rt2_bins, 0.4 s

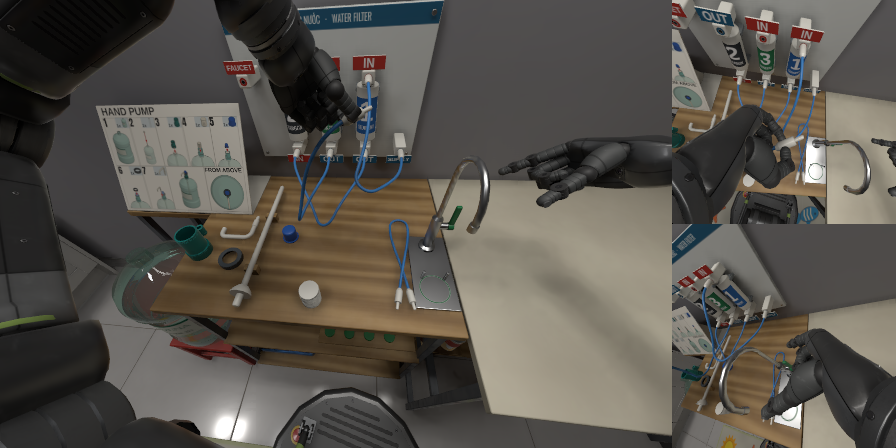R 525 -157 244, -28 81 -52, 95 15 -28, 72, tips 15 -12 123, 15 106 124, 6 44 74, -10 40 66, -21 39 60. L 484 105 330, 1 -67 -74, -75 -50 44, 2, tips 18 -34 106, 18 -57 108, 6 -45 62, -10 -43 56, -22 -42 51. Base. Head 18 39. Camera 175 26 482, 61 24 -75, 30 -95 -6

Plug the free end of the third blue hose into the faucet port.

0 128 128 128 128 128 128 65 128 128 128 128 128 128 128 128 128 128 128 128 128 128 128 147 189 149 81 158 177 255 128 128 128 128 128 128 128 128 128 128 128 128 128 128 128 128 128 128 128 128
